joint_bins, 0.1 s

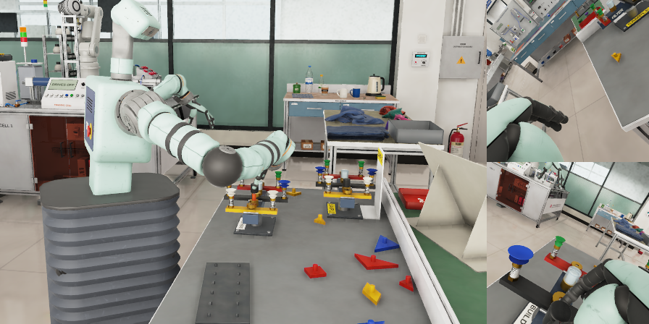R joints 31 70 -32 115 125 -64 -2, 384 -191 956, -26 30 -92, 53 84 12, 10, tips 13 24 104, 14 55 105, 5 38 53. L joints 5 63 24 122 101 -105 45, 400 411 1038, 0 0 -100, -98 17 0, 81, tips 13 10 103, 18 -89 104, 3 -90 105. Torso joints 276. Base. Camera -225 -1563 1382, 37 90 -23, 92 -38 1

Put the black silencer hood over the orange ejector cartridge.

127 127 128 127 127 128 127 0 128 128 128 128 128 128 128 128 128 128 128 128 128 128 128 128 255 128 128 128 128 128 128 128 128 128 128 128 128 128
